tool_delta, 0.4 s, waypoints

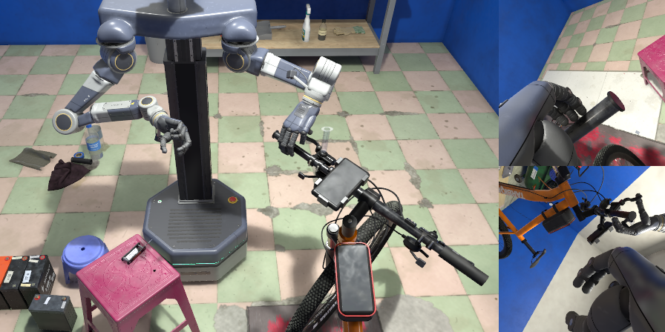R -228 952 1141, -4 -1 -100, 100 0 -4, 31, tips 15 23 124, 24 70 126, 7 70 125, -10 40 66, -21 39 59. L 144 880 1091, 0 100 0, 67 0 75, 96, tips 6 30 113, 21 -82 125, 4 -81 125, -12 -82 122, -21 -39 60. Camera 1933, 1 66 75, 100 -2 0

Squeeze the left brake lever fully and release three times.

R500500500501500500501t500500501i500500500m500500500r500500500l499500499 L500500488500500499500t500500500i500500500m500500500r500500500l500500498
